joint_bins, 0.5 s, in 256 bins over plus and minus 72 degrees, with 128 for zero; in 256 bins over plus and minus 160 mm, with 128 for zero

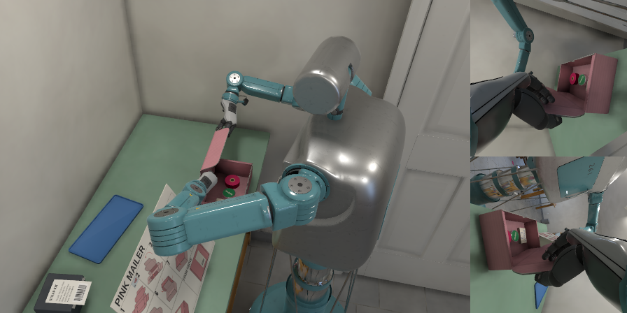R joints 42 36 -30 72 105 -91 -124, 480 -198 993, 31 52 -79, -65 73 22, 33, tips 15 18 124, 21 62 125, 4 71 125. L joints 93 46 -126 116 -43 -3 77, 416 62 994, 51 -32 -80, 24 94 -23, 33, tips 15 -20 125, 21 -63 125, 4 -72 125. Torso joints 404. Base. Camera -115 931 2085, 31 -66 -68, -90 -43 1

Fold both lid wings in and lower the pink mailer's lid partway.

103 142 134 169 118 166 163 74 128 128 128 128 122 128 128 128 128 136 108 113 146 171 69 115 76 128 128 128 128 133 128 128 128 128 128 128 128 128
